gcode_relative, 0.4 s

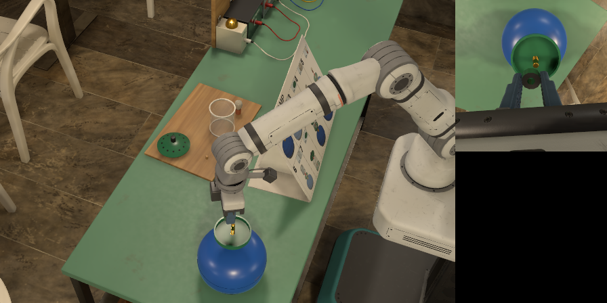R 497 439 258, 1 0 -100, -50 86 0, 25. Base. Camera 227 1174 1414, 23 -60 -76, -93 -37 1

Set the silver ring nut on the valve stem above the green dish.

G91 G1 X-6.9 Y1.4 Z-3.5 A0.0 B0.0 C0.0 S16.7
